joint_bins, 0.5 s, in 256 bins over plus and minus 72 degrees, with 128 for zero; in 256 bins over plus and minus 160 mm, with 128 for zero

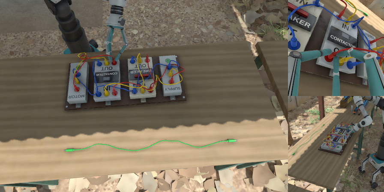R joints 121 3 -127 117 88 -95 -112, 553 -97 85, 36 -66 -66, -82 -56 12, 12, tips 0 -19 199, 8 5 199, -7 5 198. Torso joints 282. Base. Camera 1071 -445 876, -30 33 -90, 76 65 -2

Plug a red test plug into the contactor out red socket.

123 166 146 120 152 152 94 35 128 129 128 133 131 129 124 130 129 127 128 128 128
